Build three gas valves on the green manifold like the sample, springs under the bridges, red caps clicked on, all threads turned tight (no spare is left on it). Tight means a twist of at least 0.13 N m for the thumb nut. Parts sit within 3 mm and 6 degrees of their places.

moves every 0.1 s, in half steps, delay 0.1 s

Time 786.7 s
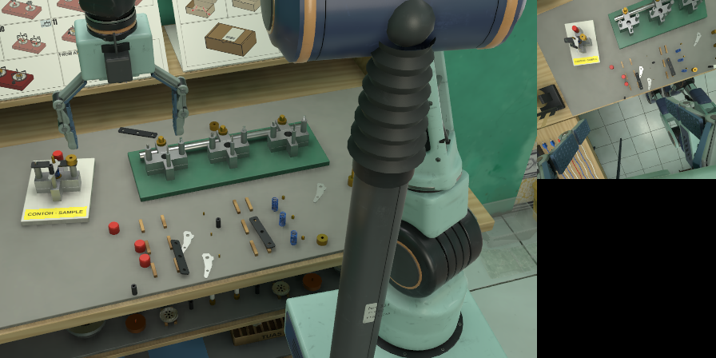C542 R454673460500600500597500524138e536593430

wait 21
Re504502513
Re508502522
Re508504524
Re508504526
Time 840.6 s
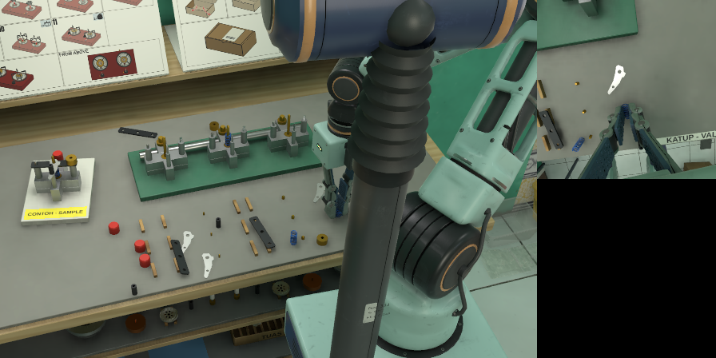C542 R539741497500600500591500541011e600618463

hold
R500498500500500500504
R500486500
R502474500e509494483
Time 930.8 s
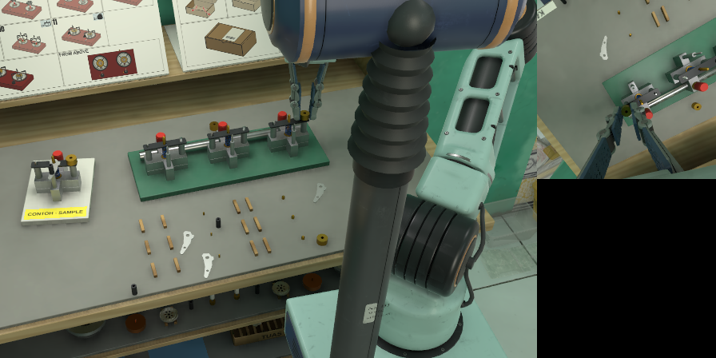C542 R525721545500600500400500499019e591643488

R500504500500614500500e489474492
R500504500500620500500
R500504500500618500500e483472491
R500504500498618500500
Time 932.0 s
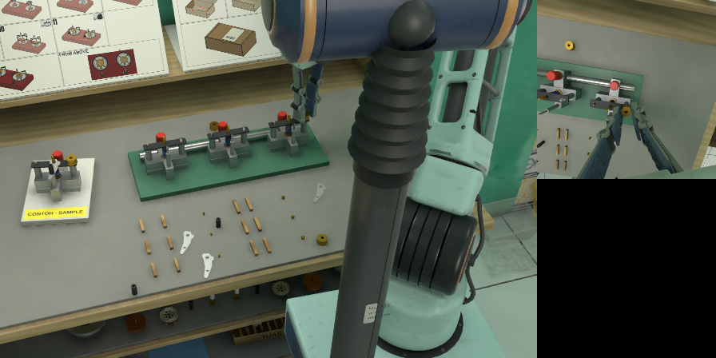C542 R525721545500600500587500549019e578623481

R500502502500614498500e469476489
R500502500500616498500
R500502500500616500500
R500502500500616498500e467482488
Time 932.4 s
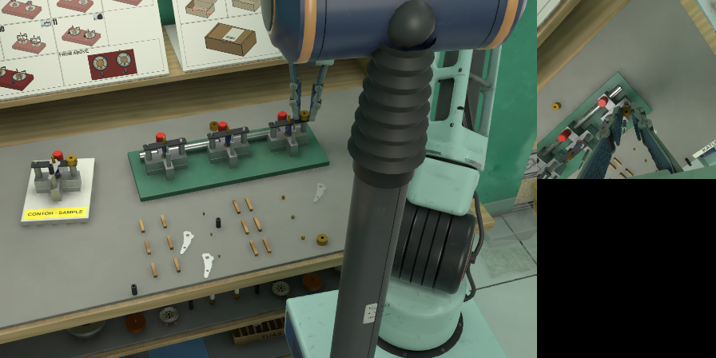C542 R525721545500600500593500464019e571618478

R500502500498618498500
R500502500498616500500
R500502500500618498500e469486493
R500502500498618498500
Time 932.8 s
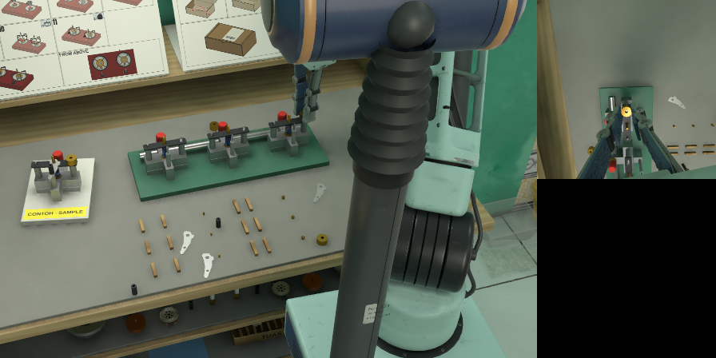C542 R525721545499600500531500405019e564614476

R500502500498616500500
R500502500500616498500
R500502500498614498500e469492493
R500502498498610500500e463492492
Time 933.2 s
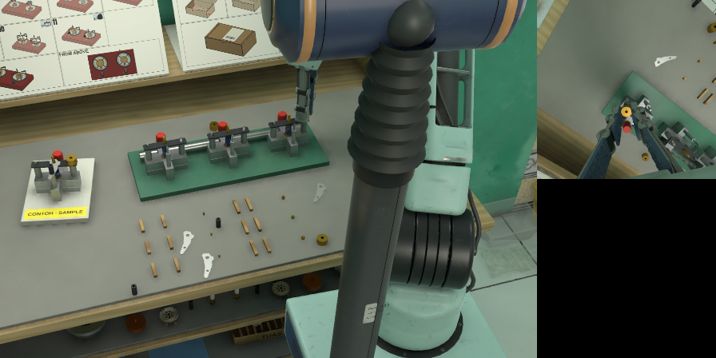C542 R525721545500600500456500410019e558612474

R500502498500568500500
R500502498500524498500
hold
hold
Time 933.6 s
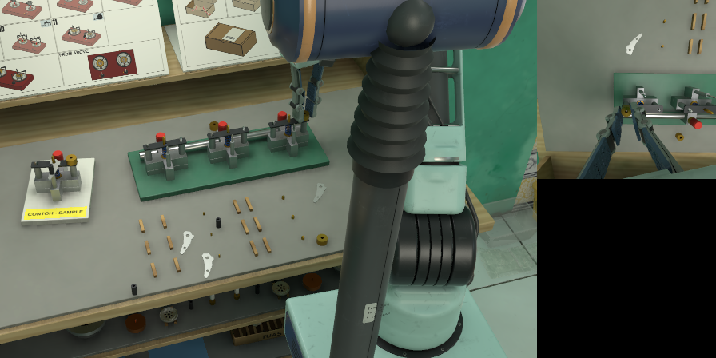C542 R525721545500600500416500445019e553611472

R500502498500450500510
R500502498500402500506
R500502500500384500500
R500500502500386500500
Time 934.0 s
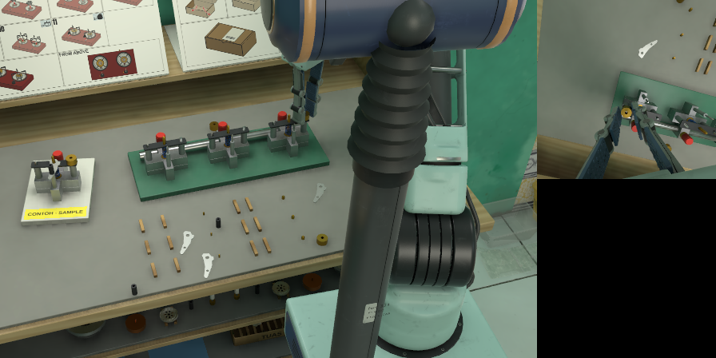C542 R525722545500600500450500413025e557612473

R500500502500384500500e533512512
R500500500500386500500
R500498500500388500500
R500498500500384502500e535514510
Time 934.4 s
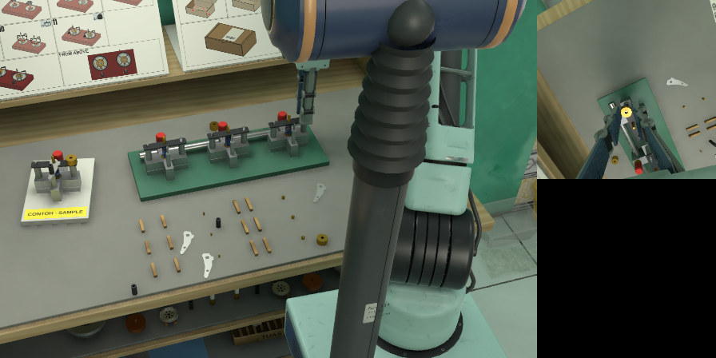C542 R525722545500600500534500406025e563614476

R500500500500386502500
R502502500500384502500e534518512
R500502500500386500500
R500500502502386500500e533520512
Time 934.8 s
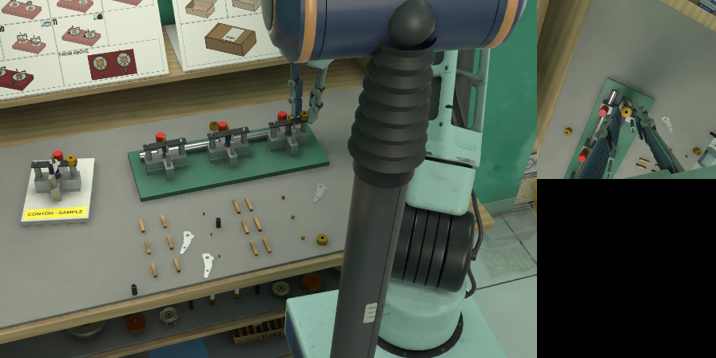C542 R525722545500600500590500456025e569617478

R498500500500386500500
R500500498500384500500
R500500500500388500500e532526514
R500500500500388500500
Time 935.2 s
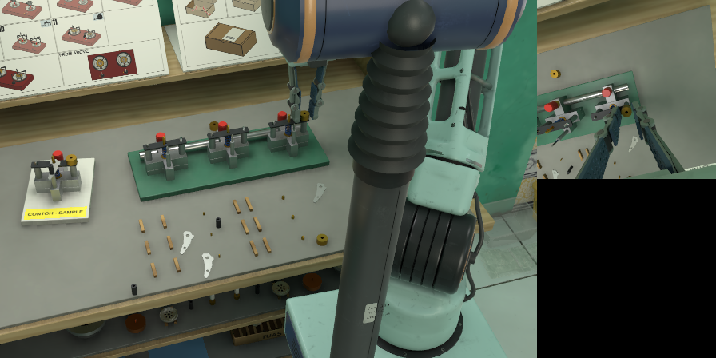C542 R525722545500600500586500551025e577623481

R500502502500386502500
R500500500500384502500e528530513
R502500500500386500500
R500500500500384500500e526532513
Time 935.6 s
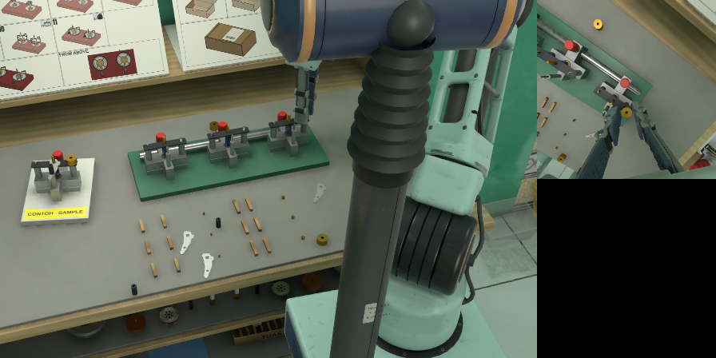C542 R525722545500600500528500596025e582627483

R498500500500384500500
R500502500500384500500
R500502500500388500500e520532512
R500500500500394500500
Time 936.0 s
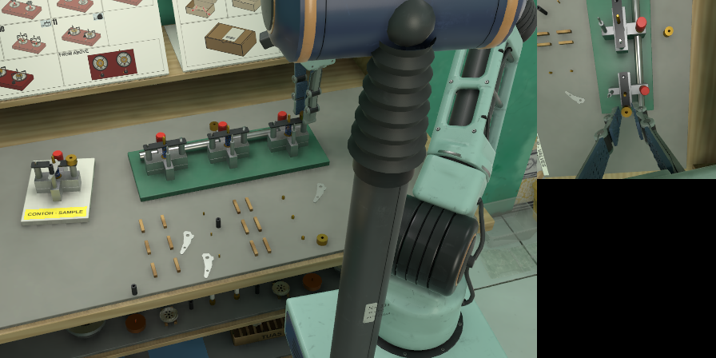C542 R525722545500600500435500576025e588636486

R500500500500434500500
hold
hold
hold
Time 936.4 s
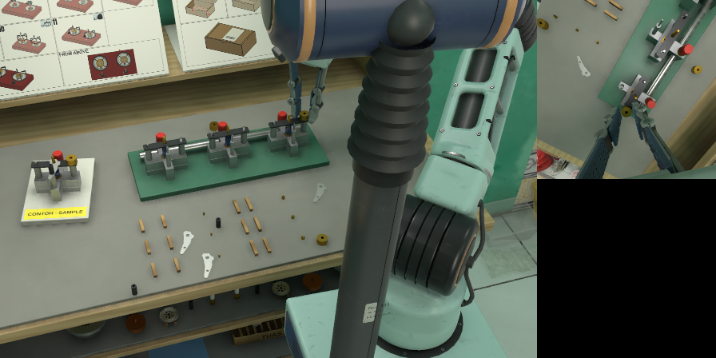C542 R525722545501600500411501545025e589638487

R500500500500548500489e499490494
R500500500500596500500
R500500500500612500500e484470489
R500500500500614500500
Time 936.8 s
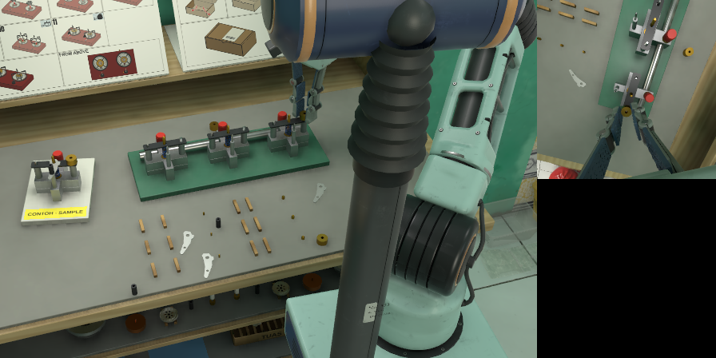C542 R525722545500600500432500573020e587635486

R500500500500616500500e480470488
R500500500500614500500
R500500500500614500500
R498500500498616498500e471474489
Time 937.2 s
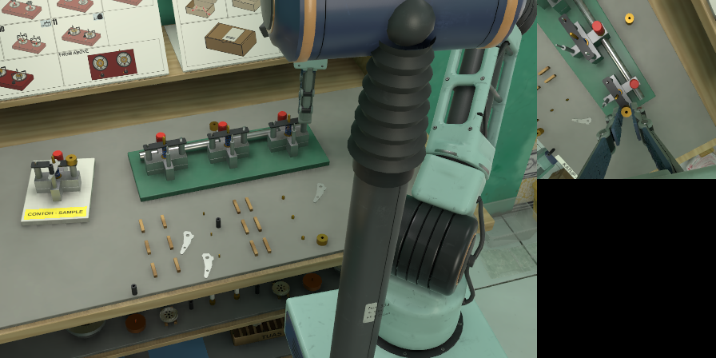C542 R525722545499600500523500597019e581626482

R500500500498612498500
R500500500500614500500
R500500500500616500500e474476487
R500500500500614500500
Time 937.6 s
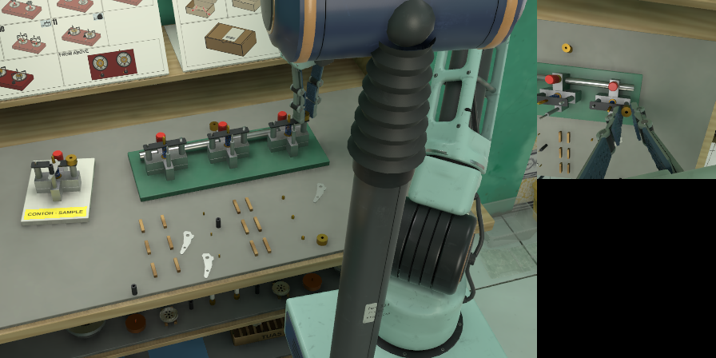C542 R525722545500600500589500545019e575621480

R500500500498614500500
R500500500498616498500e469482491
R500500500500616498500
R500500500500616498500
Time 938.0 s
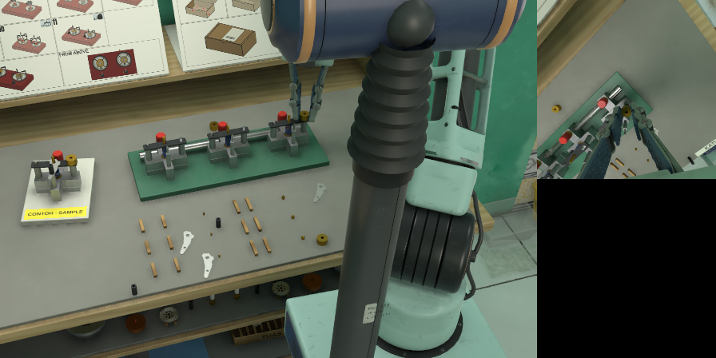C542 R525722545500600500592500460019e568616477

R500500500500614500500e469484489
R500500500500616498500
R500500500500614498500
R500500500500614498500e471490491
